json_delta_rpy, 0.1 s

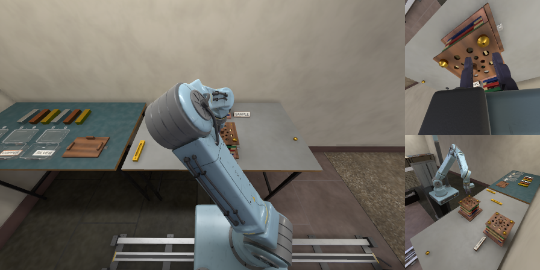R 476 109 212, 0 0 -100, 35 94 0, 33. Base. Camera 17 185 713, 66 0 -75, 0 -100 0

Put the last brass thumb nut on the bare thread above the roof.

{"arm": {"position": {"x": 6.1, "y": -22.7, "z": -4.0}, "rotation": {"roll": 0.5, "pitch": 0.4, "yaw": 8.6}}}
